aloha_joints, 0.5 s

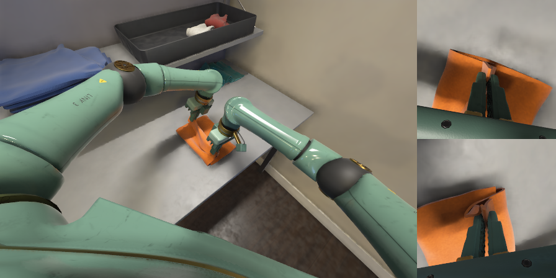R joints 64 0 -73 72 100 -100 39, 438 91 57, -17 26 -95, -81 51 28, 6. L joints 88 15 -111 51 116 -102 -51, 576 232 56, -10 36 -93, 83 -49 -28, 5. Torso joints 339. Base. Head 17 54. Camera 135 22 566, 56 17 -81, 30 -96 0
[1.530, 0.254, -1.931, 0.896, 2.023, -1.777, -0.890, 0.04, 1.115, 0.007, -1.277, 1.248, 1.746, -1.751, 0.672, 0.06, 0.339, 0.000, 0.000, 0.000, 0.300, 0.948]

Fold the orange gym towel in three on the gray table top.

[1.524, 0.240, -1.924, 0.861, 2.032, -1.786, -0.910, 0.00, 1.116, 0.009, -1.265, 1.223, 1.760, -1.753, 0.645, 0.06, 0.339, 0.000, 0.000, 0.000, 0.300, 0.948]
